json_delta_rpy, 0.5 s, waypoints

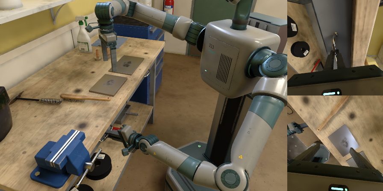R 548 -323 321, 0 0 -100, 0 -100 0, 128. L 653 -121 49, 45 -84 -30, 22 -23 95, 11. Camera 835 642 805, -37 -74 -57, -90 45 0

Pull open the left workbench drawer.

{"right": {"position": {"x": -0.9, "y": 0.6, "z": 0.8}}, "left": {"position": {"x": -62.6, "y": 62.0, "z": 3.1}, "rotation": {"roll": -0.3, "pitch": 0.1, "yaw": 0.0}, "grip": 0.00}}
